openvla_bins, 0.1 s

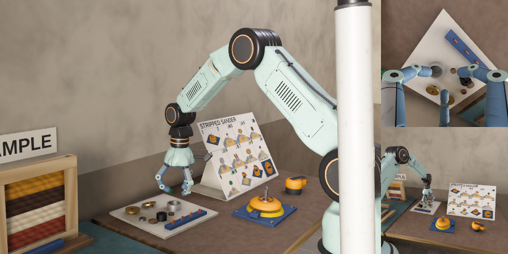R -38 206 1278, -3 98 19, -49 15 -86, 54, tips 0 -35 136, 30 18 135, -30 17 136. Base. Camera 1365, 3 -98 -18

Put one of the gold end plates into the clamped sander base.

108 131 126 129 106 124 97 128 128 128 128 128 128 128 128 128 128 128 128
